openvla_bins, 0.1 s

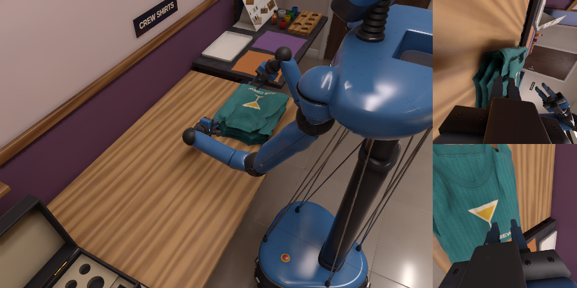R 194 -293 1623, -45 45 77, -76 -64 -7, 26. L -4 -102 1602, 47 -31 82, 15 -89 -43, 13. Base. Camera 1144, -3 -71 -70

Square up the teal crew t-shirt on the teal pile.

128 128 128 128 128 128 70 128 128 128 128 128 128 34 128 128 128
